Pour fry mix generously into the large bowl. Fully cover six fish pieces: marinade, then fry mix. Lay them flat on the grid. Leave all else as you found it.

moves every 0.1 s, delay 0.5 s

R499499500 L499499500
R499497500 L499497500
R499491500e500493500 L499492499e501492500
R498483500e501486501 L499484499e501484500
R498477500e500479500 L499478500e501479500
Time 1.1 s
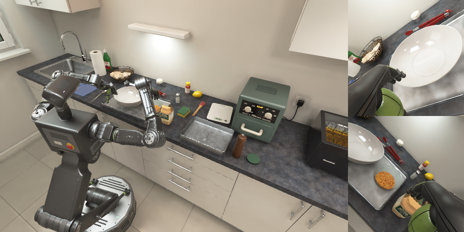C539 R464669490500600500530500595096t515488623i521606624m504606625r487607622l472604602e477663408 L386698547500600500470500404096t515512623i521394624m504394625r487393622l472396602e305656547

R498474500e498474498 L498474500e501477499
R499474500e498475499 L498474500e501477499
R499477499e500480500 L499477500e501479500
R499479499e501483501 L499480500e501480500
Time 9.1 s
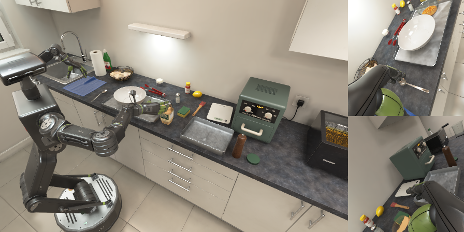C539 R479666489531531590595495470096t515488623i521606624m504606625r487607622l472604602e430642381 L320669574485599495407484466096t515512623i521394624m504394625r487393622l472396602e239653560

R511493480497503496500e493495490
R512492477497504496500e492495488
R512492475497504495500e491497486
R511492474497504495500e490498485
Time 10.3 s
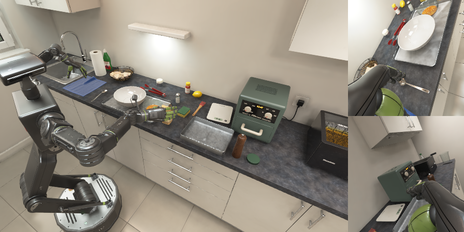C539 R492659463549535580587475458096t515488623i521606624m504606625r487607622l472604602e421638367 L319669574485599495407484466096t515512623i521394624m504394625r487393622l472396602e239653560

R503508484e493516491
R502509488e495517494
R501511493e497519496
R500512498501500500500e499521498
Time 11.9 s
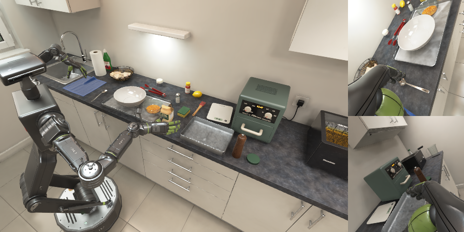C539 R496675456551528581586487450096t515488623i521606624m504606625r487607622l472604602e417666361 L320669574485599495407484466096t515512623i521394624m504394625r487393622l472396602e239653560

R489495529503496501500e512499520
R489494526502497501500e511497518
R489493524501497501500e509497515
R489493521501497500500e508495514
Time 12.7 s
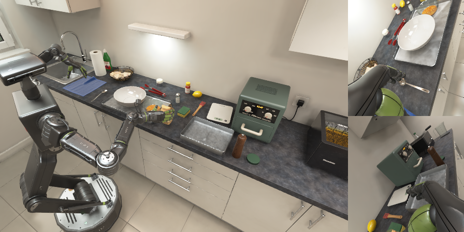C539 R488674483542522588590501457096t515488623i521606624m504606625r487607622l472604602e428670378 L320669574485599495407484466096t515512623i521394624m504394625r487393622l472396602e239654560

R495496507500499500500e503496506
R496497504500499500500e502496504
R498498502e501498501
Re501498502
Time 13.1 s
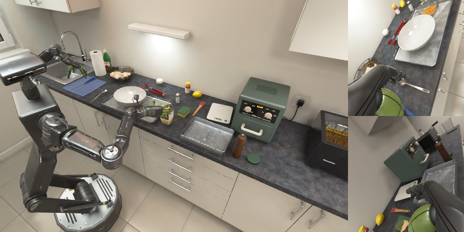C539 R484671492538521590592500461096t515488623i521606624m504606625r487607622l472604602e431668384 L320669574485599495407484466096t515512623i521394624m504394625r487393622l472396602e239653560

R499498499
hold
hold
R498509498e498509500
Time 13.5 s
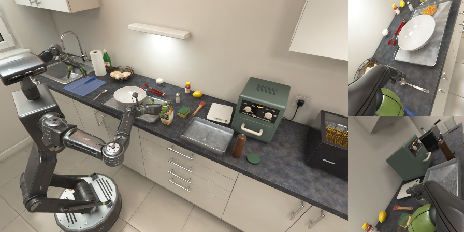C539 R482670495537521591593500462096t515488623i521606624m504606625r487607622l472604602e433666387 L320669574485599495407484466096t515512623i521394624m504394625r487393622l472396602e239653560

R497520497500501499500e496519499
R497527496501503499500e495524500
R497529495501503500500e494525501
R497530495500503500500e492528500
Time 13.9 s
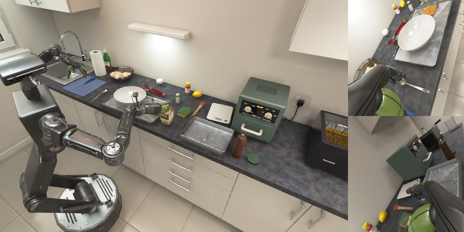C539 R482670495536521591593500463096t515488623i521606624m504606625r487607622l472604602e433665387 L320669574485599495407484466096t515512623i521394624m504394625r487393622l472396602e239654560

R496530495500503500500e490530501
R496527495500503500500e490526501
R498522496e491521501
R499512498
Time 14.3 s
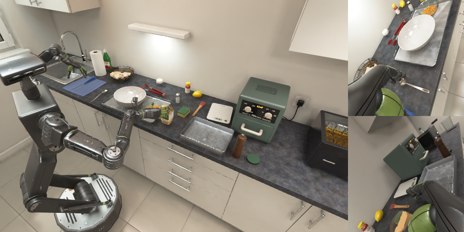C539 R481679495539521590592500460096t515488623i521606624m504606625r487607622l472604602e431672387 L320669574485599495407484466096t515512623i521394624m504394625r487393622l472396602e239653560

R499503499
R499499499
hold
R500500500
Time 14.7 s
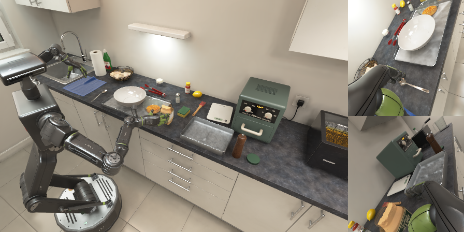C539 R480692493542521588590500457096t515488623i521606624m504606625r487607622l472604602e427684387 L320669574485599495407484466096t515512623i521394624m504394625r487393622l472396602e239653560

R504507507e497513509
R508514515e493525517
R509517519e490529522
R510514520e489527525
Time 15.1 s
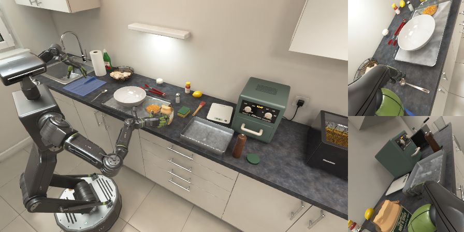C539 R480694493543521588590500457096t515488623i521606624m504606625r487607622l472604602e426687387 L320669574485599495407484466096t515512623i521394624m504394625r487393622l472396602e239654560

R510511520500499500500e491522525
R509507519e493517525
R508503518e493515525
R507502516e494512523
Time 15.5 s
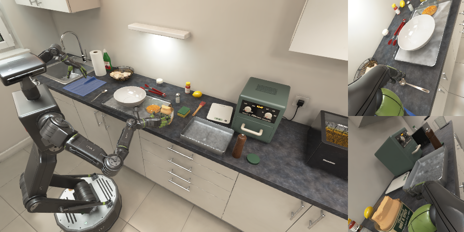C539 R482699497542521588590500457096t515488623i521606624m504606625r487607622l472604602e425693391 L319669574485599495407484466096t515512623i521394624m504394625r487393622l472396602e239654560

R504501509
R501499502
hold
hold
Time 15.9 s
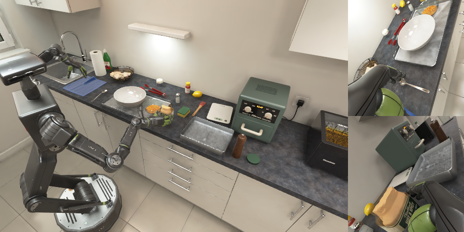C539 R487703507541521589591500458096t515488623i521606624m504606625r487607622l472604602e421702402 L320669574485599495407484466096t515512623i521394624m504394625r487393622l472396602e239653560

hold
hold
R501499498
hold
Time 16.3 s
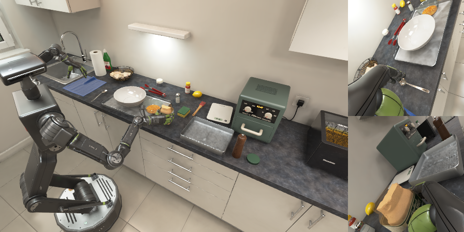C539 R488704511541521589591500458096t515488623i521606624m504606625r487607622l472604602e419705408 L319669574485599495407484466096t515512623i521394624m504394625r487393622l472396602e239654560

hold
hold
Rt500511501i500489501m500488500r500488500l500491504
Ri500488501
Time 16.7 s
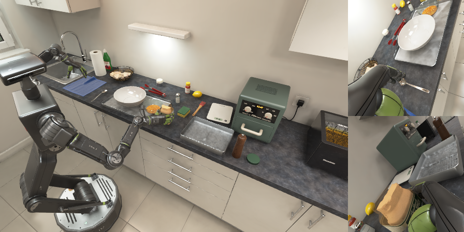C539 R488704511541521589591500458096t515488623i521606624m504606625r487607622l472604602e419705408 L319669574485599495407484466096t515512623i521394624m504394625r487393622l472396602e239654560

Rt500513501i500487501m500488500r500489500l500493504
Rt500512500i500502500m500488500r500489500l501493503
Rt500513500m500488500r500488500l501486503
Rt500505500i500497500m500499500r500499500l500493502
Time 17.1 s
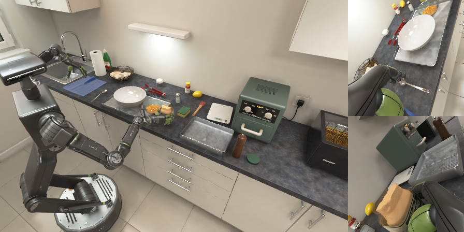C539 R489704510541521589591500458096t515488623i521606624m504606625r487606622l472604602e419705408 L319669574485599495407484466096t515512623i521394624m504394625r487393622l472396602e239654560

Rt500518500i500487500m500497499r500498500l500500501
Rt501531498i500481500m500494499r500496500
Rt501535497i499482500m500490499r500496500l500501500
Rt502535496i499482500m500490499l500497501
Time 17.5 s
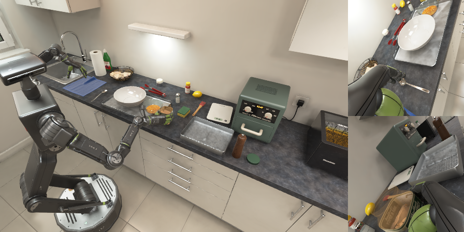C539 R489704510541521589591500458078t515501624i521596626m504592626r487592622l472593608e419705408 L319669574485599495407484466096t515512623i521394624m504394625r487393622l472396602e239654560

Rt501535496
hold
Ri500481500m501489500
hold
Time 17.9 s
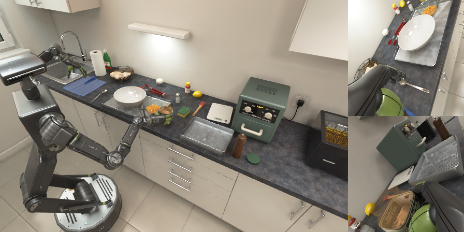C539 R489704510541521589591500458074t515503624i521592625m504592625r487591622l472590609e419705408 L319669574485599495407484466096t515512623i521394624m504394625r487393622l472396602e239654560

hold
hold
hold
hold
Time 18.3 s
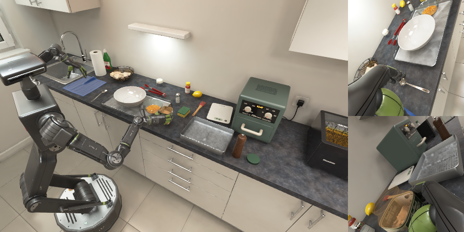C539 R489704510541521589591500458073t516504625i521592625m504592625r487591622l472588610e419705408 L319669574485599495407484466096t515512623i521394624m504394625r487393622l472396602e239654560

hold
hold
hold
hold
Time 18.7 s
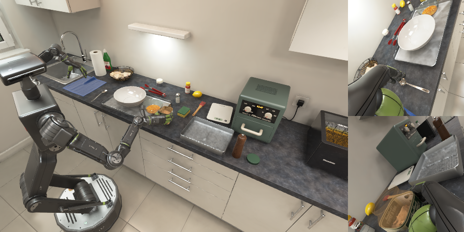C539 R489704510541521589591500458073t516504625i521591626m504592625r487591622l472587610e419705408 L319669574485599495407484466096t515512623i521394624m504394625r487393622l472396602e239654560

R500495499
R500488499
R500477498
R499469496
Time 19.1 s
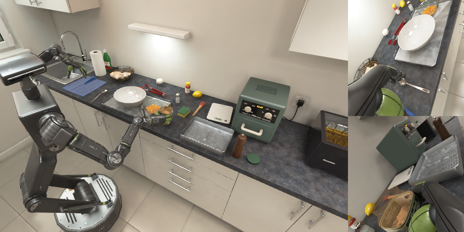C539 R489704510541521589591500458073t516504625i521591626m504592625r487591622l472587610e419705408 L319669574485599495407484466096t515512623i521394624m504394625r487393622l472396602e239654560

R497463494
R497458493e511484497
R497459493e511483497
R497463494e510485499
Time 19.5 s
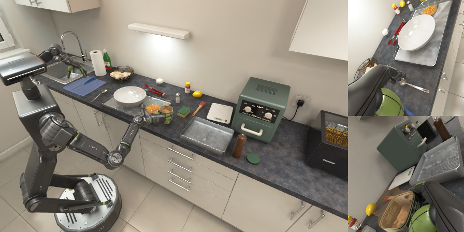C539 R489701510541522588591500458073t515504625i521591626m504592625r487591622l472588610e420705408 L320669574485599495407484466096t515512623i521394624m504394625r487393622l472396602e239654560

R498474495e507490500
Re503495500
hold
R500499499501500499500
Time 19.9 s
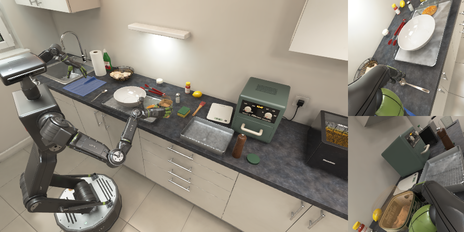C539 R488685508541521588591500458073t515504625i521591626m504592625r487591622l472588610e424700407 L319669574485599495407484466096t515512623i521394624m504394625r487393622l472396602e239654560

hold
hold
hold
hold
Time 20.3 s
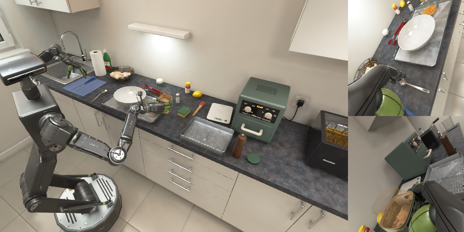C539 R487677507541522589591500458073t515504625i521591626m504592625r487591622l472588610e427695406 L319669574485599495407484466096t515512623i521394624m504394625r487393622l472396602e239654560

hold
hold
hold
R490497509499495499500
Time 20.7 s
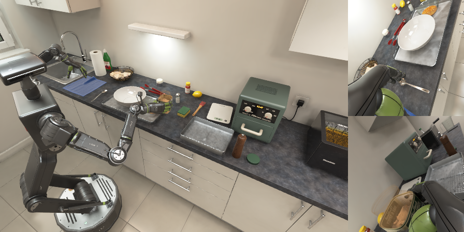C539 R487677507541521589591500458073t515504625i521591626m504592625r487591622l472588610e426695406 L320669574485599495407484466096t515512623i521394624m504394625r487393622l472396602e239653560

R479495522498489498500
R472494531498485497500e504495510
R468494536497482496500e505493511
R466494538497481496500e505492514
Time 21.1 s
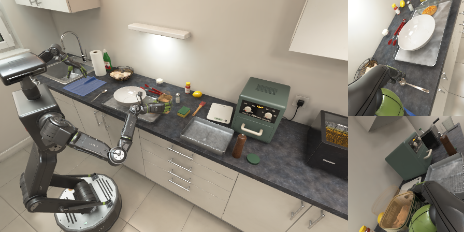C539 R487677507541521589591500458073t515504625i521591626m504592625r487591622l472588610e426695406 L320669574485599495407484466096t515512623i521394624m504394625r487393622l472396602e239653560

R466494538497481496500e505491517
R466494537497481496500e506489519
R466494538497481496500e506487520
R467494538497481496500e506484523
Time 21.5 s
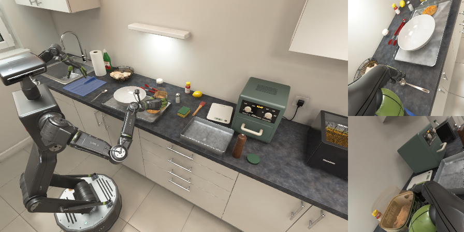C539 R479676516529522593596496471073t515504625i521591626m504592626r487592622l472588610e427694409 L320669574485599495407484466096t515512623i521394624m504394625r487393622l472396602e239654560

R467493538497481496500e506481525
R467494538496481496500e506476527
R467494539496481495500e504474530
R469494537496482492500e503469531
